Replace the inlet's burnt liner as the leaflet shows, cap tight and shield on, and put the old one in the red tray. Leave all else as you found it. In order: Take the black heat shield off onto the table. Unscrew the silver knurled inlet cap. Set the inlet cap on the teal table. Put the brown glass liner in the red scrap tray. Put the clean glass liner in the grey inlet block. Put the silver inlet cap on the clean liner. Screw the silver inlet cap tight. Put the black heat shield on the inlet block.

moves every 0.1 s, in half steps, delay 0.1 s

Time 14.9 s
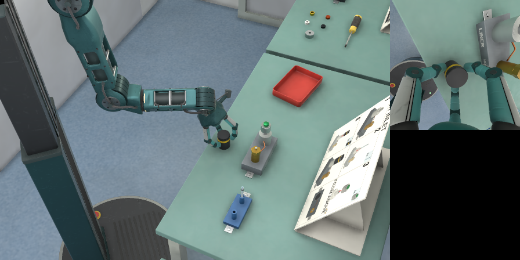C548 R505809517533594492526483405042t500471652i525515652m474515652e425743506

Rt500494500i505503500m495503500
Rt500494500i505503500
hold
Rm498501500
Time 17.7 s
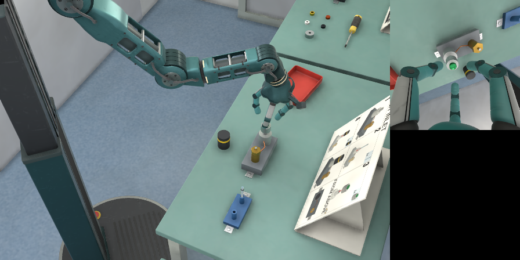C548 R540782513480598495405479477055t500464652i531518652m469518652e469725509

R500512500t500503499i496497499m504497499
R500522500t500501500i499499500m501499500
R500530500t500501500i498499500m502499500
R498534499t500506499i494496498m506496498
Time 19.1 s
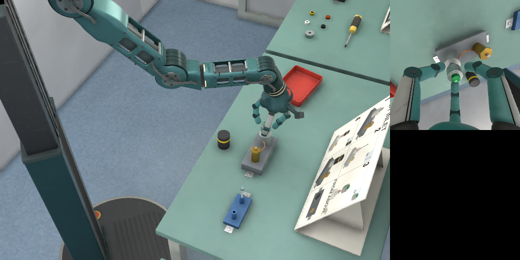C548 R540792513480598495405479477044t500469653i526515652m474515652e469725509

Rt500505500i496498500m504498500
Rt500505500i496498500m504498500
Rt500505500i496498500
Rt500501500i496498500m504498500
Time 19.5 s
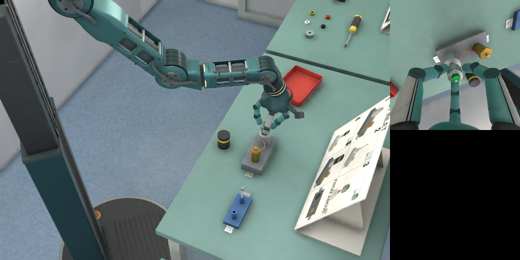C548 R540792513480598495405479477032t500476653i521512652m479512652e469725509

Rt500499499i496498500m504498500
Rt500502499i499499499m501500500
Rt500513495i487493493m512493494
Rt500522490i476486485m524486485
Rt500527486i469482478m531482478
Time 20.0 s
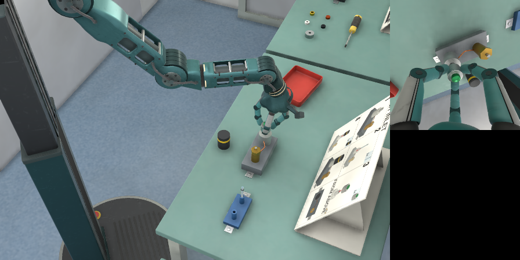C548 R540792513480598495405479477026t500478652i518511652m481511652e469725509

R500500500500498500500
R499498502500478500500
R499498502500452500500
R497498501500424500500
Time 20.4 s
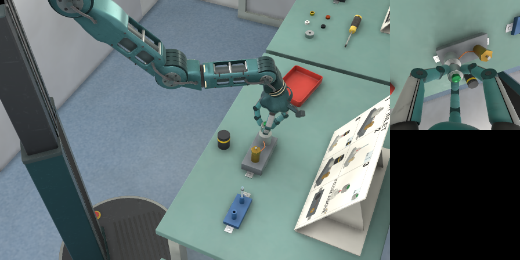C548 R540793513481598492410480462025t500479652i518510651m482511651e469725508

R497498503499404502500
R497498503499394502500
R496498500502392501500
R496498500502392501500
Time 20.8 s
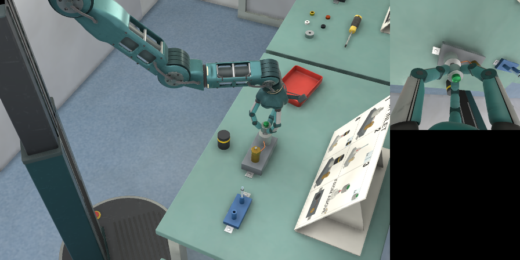C548 R540792514490598482450479416025t500479652i518510651m482510651e471723508

R496498500499392502500
R496498499497392501500
R496498499500392500500
R497498497500394500500
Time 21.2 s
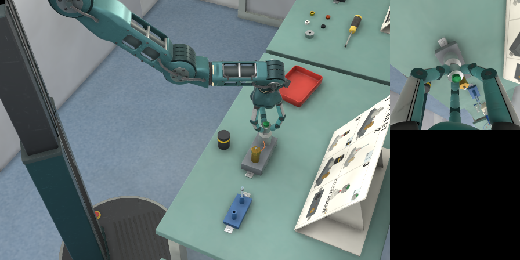C548 R540792514506598480525479405025t500479652i518510651m482510651e475719507

R497498497499394502500
R497498497497394501500
R499498497498394499500
R500498496500394500500i469484479m530484479
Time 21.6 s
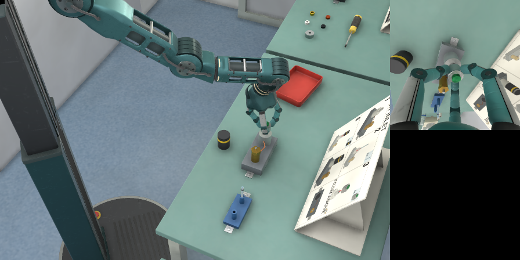C548 R539792514519598492589479459025t500479652i518510651m482510651e480714508

R500498496500392500500i469484479m530484479
R501498496498392499500i469484479m530484479
R501498496498394499500i469484479m530484479
R501498496498394499500i469484479m531484479
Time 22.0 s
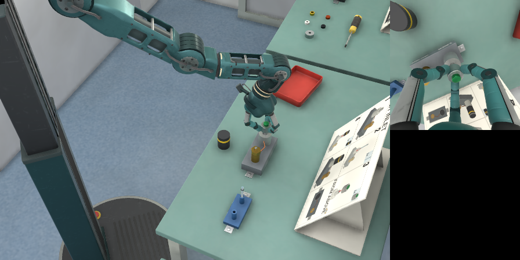C548 R539792513520598506595479525025t500479652i518510652m482510651e481713510

R503498497499394497500i469484479m531484479
R503498499499392497500i469484479m531484479
R503498499501392498500i469484479m531485479
R504500500500394500500i469484479m531485479
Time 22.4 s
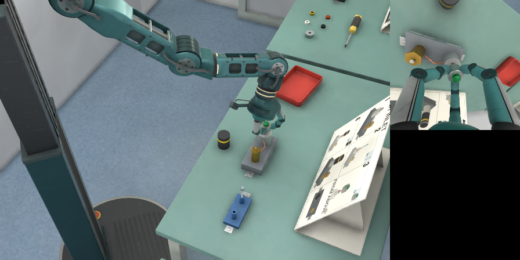C548 R539792513509598519541479589025t500479652i518510652m482511651e478717511

R504498500500394500500i469485479m531485479
R504498501499392497500i469485479m531485479
R504498501501392498500i469485479m531485479
R504498501501394498500i469485479m531485479
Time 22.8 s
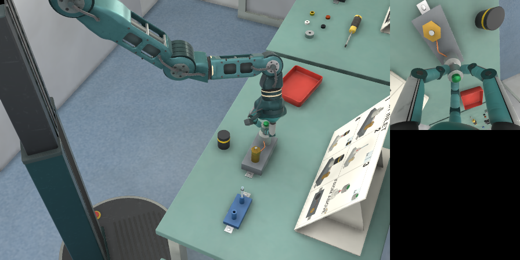C548 R540792513492598519466479592025t500479652i518510652m482510651e473721511

R501500503501394498500t500526486i469485479m531485479
R501498503501394498500i469485479m531485479
R501498503502396501500i469485479m531485479
R501500503500410500500i469485479m531485479
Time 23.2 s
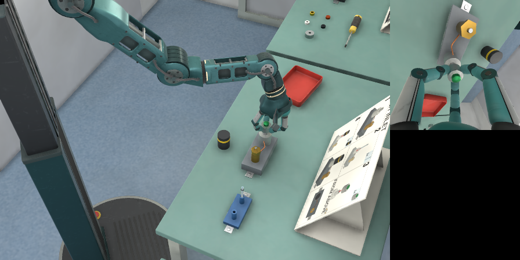C548 R540792513482598511416479551025t500479652i518510652m482510651e470724511

R499498502500430500500i469485479m531485479
R499498502500460500500t500525486i468485479m531485479
R500500500502486501500i468485479m531486479
Ri468485479m531486479
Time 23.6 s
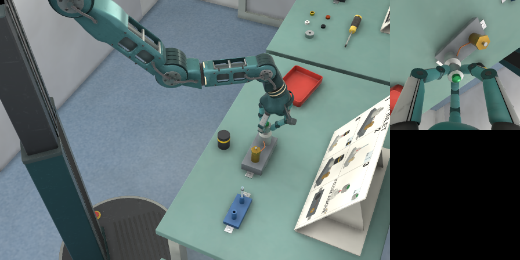C548 R540792513480598502403480511025t500480651i518510652m482511651e469725509

Ri468485479m531486479
Rt500519490i475489485m525489485
R500498500500502500500t500507497i491496496m509496496
R500498500500504500500t500499500i501500500m499500500
R500500500500510500500t500499500
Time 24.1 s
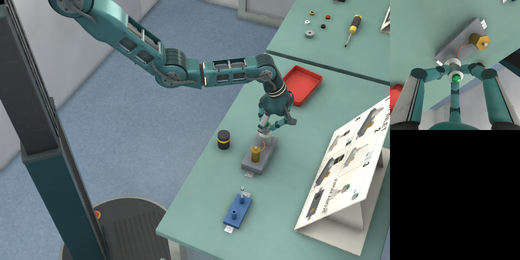C548 R540792513480598503403480512025t500479652i518510652m481511652e469725509

R500500500499520502500t500499500i501501500m499501500
R498500499499536502500t500498500i501501500m499501500
R498500499500556500500t500495500i505503500m496503500
R496500499500582500500t500492500i507504500m494504500
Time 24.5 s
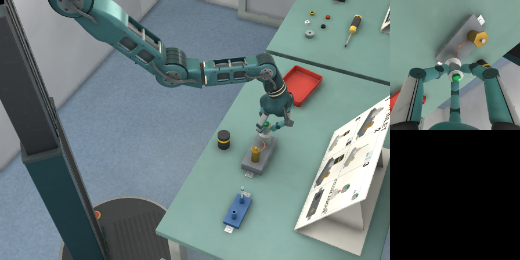C548 R540792513480598506406479526031t500476652i520512652m479512652e469724510

R496500499500602500500t500494500m495503500
R499500497500610500500i503502500
R501500498500612500500
R498500499500612500500
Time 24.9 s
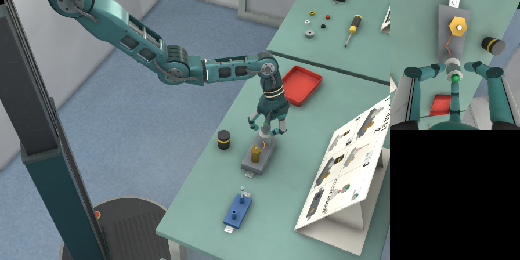C548 R539792513490598519452479585045t500469652i527516652m473515652e472722511

R498500499500614500500
R497500501499614502500
R497498501499612502500
R497498501500612500500
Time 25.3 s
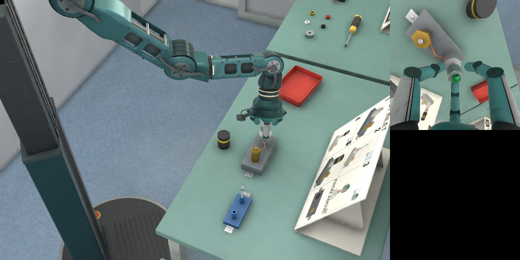C548 R539792513505598521521479595045t500469652i527516652m473515652e476719512

R499500502500612500500
R499500502502612501500
R499498502502612501500
R500498500500614500500
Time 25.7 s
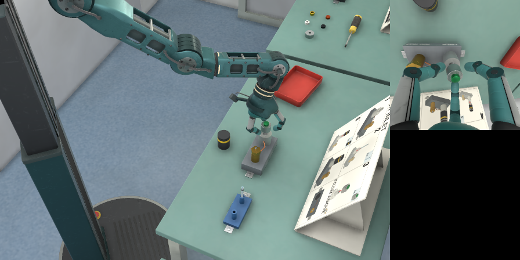C548 R539792513520598509589479541045t500469652i527516652m473515652e481714510

R499500502500614500500
R499500502502612501500
R502500501502612501500
R502500501502612501500
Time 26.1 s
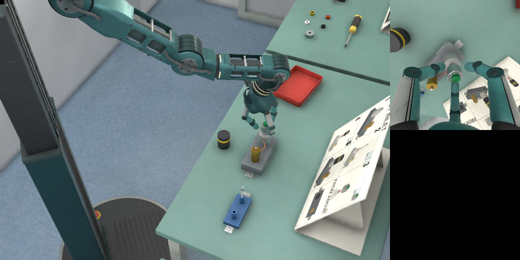C548 R539792514520598494593479471045t500469652i527516652m473515652e481714509

R502500501500612500500
R502500501500612500500
R502500501500614500500
R502500501501614498500
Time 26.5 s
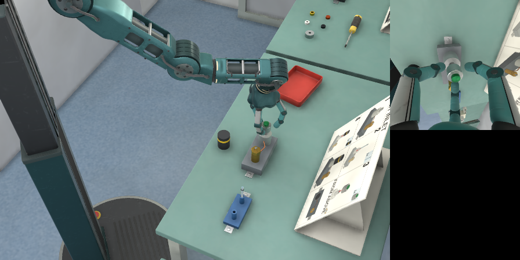C548 R540792514509598481543479412045t500469652i527516652m473515652e478717507

R501500498501612498500
R501500498501612498500
R503500499500612500500
R503502499500612500500
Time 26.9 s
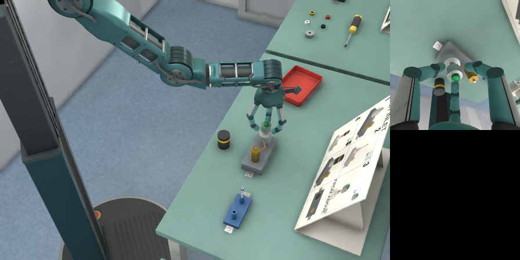C548 R540792513490598481454479414045t500469652i527516652m473515652e472723507

R503500499501608498500
R500500500501594498500
R500500500500574500500
R500500500500542500500
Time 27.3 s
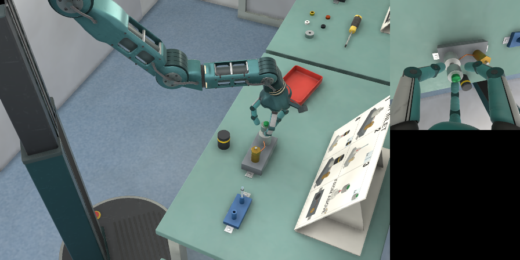C548 R540792513481598492411480460045t500469652i527516652m473515652e469724508

hold
hold
hold
Rt500504500i496498500m504498500
hold
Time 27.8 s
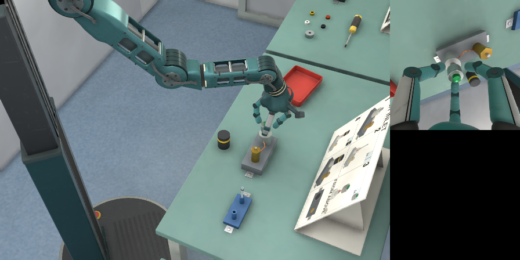C548 R540792513480598496405480477045t500469652i527516652m473515652e469725508

Rt500504500i496498500m504498500
Rt500504500i496498500m504498500
Rt500504500i496498500m504498500
Rt500504500i496498500m504498500
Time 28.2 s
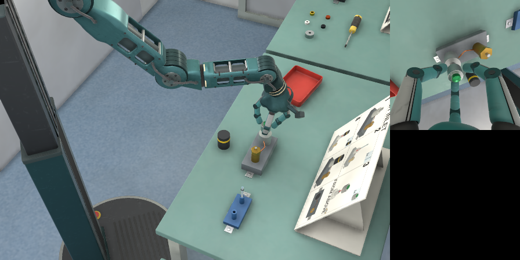C548 R540792513480598496405480477034t500475652i522513652m478513652e469725509

Rt500504500i496498500m504498500
Rt500499500i499500500m501500500
Rt500509496i488493494m512493494
Rt500519491i476486486m524486486
Rt500526487i469482478m532482478
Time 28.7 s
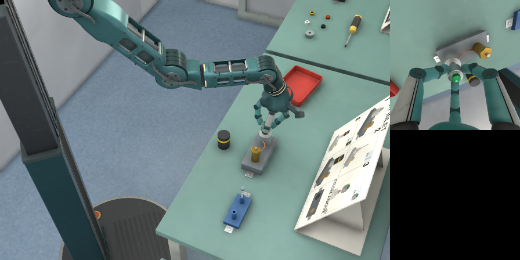C548 R540792513480598496405479477027t500478652i519511652m481511652e469725509

Rt500524487
R500498500500488500500
R499498502500466500500
R499498502499438502500
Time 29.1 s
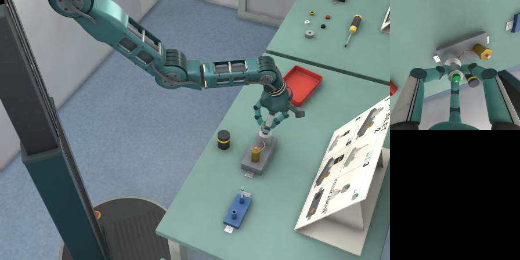C548 R540792513481598494406480471025t500479651i518510652m482511652e469725508

R497498503499414502500
R497498503500398500500
R497498503500394500500
R495498502500392500500
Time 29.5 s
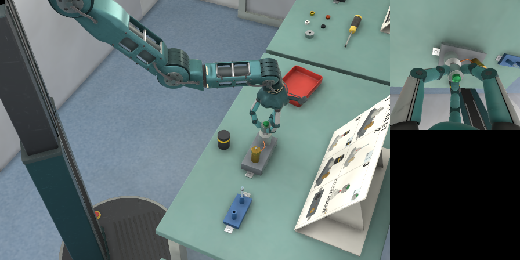C548 R540792514490598482450479416025t500480651i518510652m482511652e471723507

R496498500500392500500
R496498500499392502500
R496498500499394502500
R496498500499394502500
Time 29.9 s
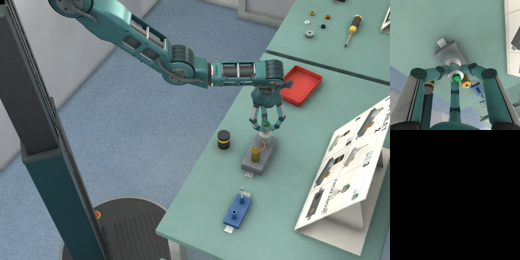C548 R539792514506598480525479405025t500480651i518511652m482511652e476719507

R496498499499394502500
R496498499499392502500
R496498499500394500500
R496498499500394500500
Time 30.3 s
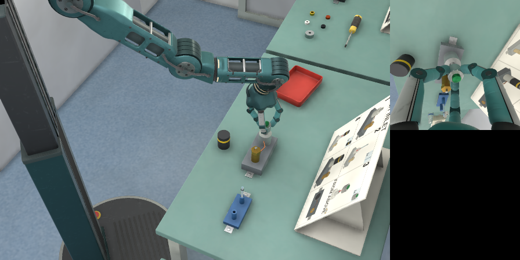C548 R539792514518598490584479450025t500480651i518510652m482511652e480715508

R497498497500394500500
R499498497498392499500
R499498497498392499500
R499498497498392499500
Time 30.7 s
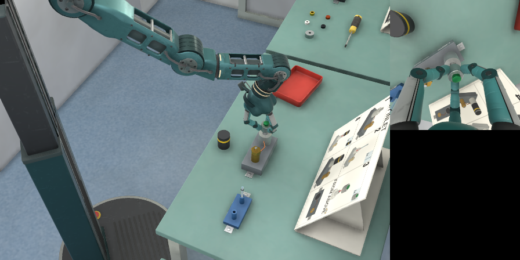C548 R539792513521598503597479515025t500480651i518510652m482511652e480714510

R501498498500394500500
R501498498500394500500
R501498498498392499500
R501498498499392497500
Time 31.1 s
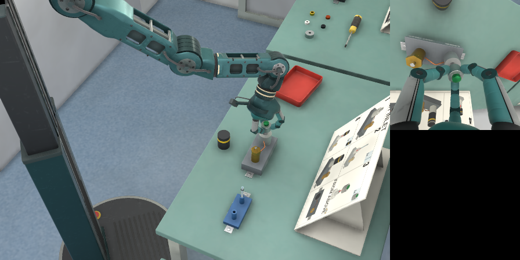C548 R539792513510598518550479584025t500480651i518510652m482511652e478716512

R503498499501392498500
R502498501501392498500
R502498501501392498500
R502498501501392498500
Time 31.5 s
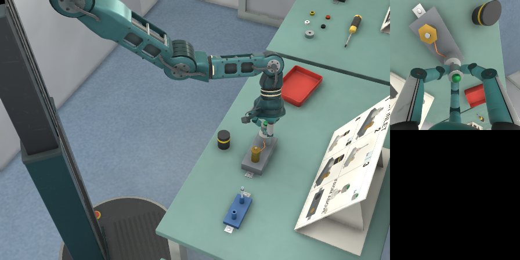C548 R540792513494598520476479595025t500480651i518510652m482511652e474721512

R501498503501394498500
R501498503501392498500
R501498503503392499500
R501498503503402499500
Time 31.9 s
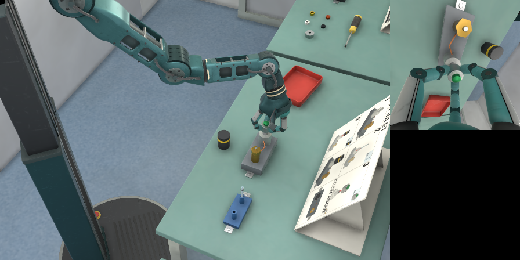C548 R540792513481598510416479550025t500479651i518510652m482511652e470724510

R499498502503420499500
R499498502503444499500
R500498500503474499500
hold
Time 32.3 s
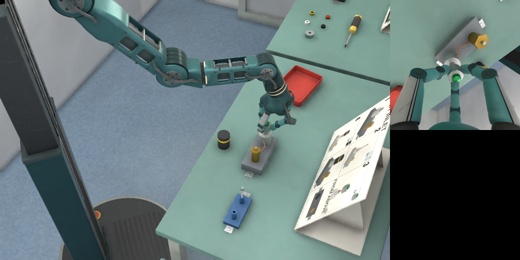C548 R540792513479598502403479512025t500479651i518510652m482511652e469725510

hold
Rt500517492i476487486m524487485
R498498499503506499500t500506498i491495496m509495496
R498498499503512499500t500499500i501500500m499500500
R500500500500520500500t500499500
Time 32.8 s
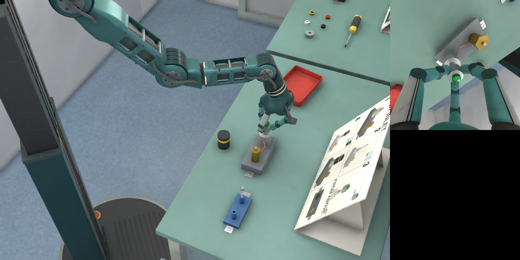C548 R540792513480598502403479512026t500479651i518510652m481511652e469725509

R500500500500536500500t500499500i501501500m499501500
R498500499502556501500t500499499i502501499m499500499
R498500499502582501500t500495500i506503500m495503500
R498500499500602500500t500492500i506504500m494504500
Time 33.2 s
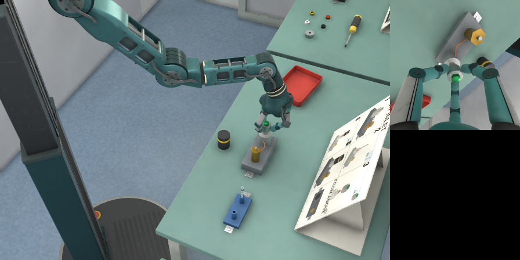C548 R540792513481598508409479537031t500476652i520512652m479512652e469725510

R498500499498612499500i505503501
R498498499498614499500t500498500m498501500
R497498501500612500500
R497500501500612500500t500500501
